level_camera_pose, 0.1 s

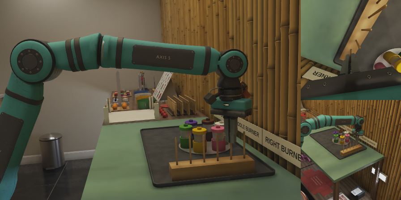R 228 256 792, 0 100 0, -72 0 69, 4. Base. Camera 1168, -1 15 99, 100 6 0
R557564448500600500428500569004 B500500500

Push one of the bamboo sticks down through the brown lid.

R557556448500600500428500569000
